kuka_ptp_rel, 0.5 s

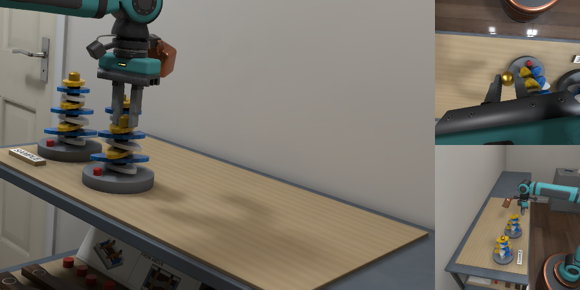R joints 1 -8 100 0 88 -33, 570 -9 168, 0 -1 -100, -53 85 -1, 25. Base. Camera 61 -1079 417, 55 80 -23, 84 -54 11

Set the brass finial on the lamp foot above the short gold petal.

PTP_REL {A1 -7.79, A2 3.84, A3 -8.01, A4 0.07, A5 4.20, A6 -5.86}
GRIP(13.7)
